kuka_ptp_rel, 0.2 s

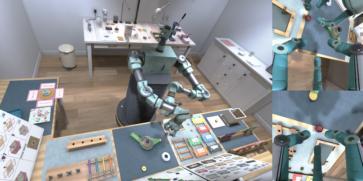R joints 84 -1 -81 55 117 -115 -81, 592 32 69, 0 0 -100, -99 11 0, 37, tips 0 -27 147, 23 13 146, -23 13 146. L joints 70 28 -84 139 61 -111 -67, 469 17 110, 70 -33 -64, 58 -27 77, 50, tips 0 33 147, 29 -17 147, -28 -17 147. Torso joints 307. Base. Camera 994 -484 987, -64 25 -72, 17 97 19

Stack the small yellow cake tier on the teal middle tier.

R: PTP_REL {A1 -1.74, A2 0.32, A3 -0.07, A4 0.19, A5 -2.15, A6 1.54, A7 -0.99}
R: GRIP(30.9)
R: SET_thumb({thumb_x 0.0, thumb_y 3.0, thumb_z -1.0})
R: SET_index({index_x -3.3, index_y -2.1, index_z -1.1})
R: SET_middle({middle_x 4.3, middle_y -2.1, middle_z -1.1})
L: GRIP(51.0)
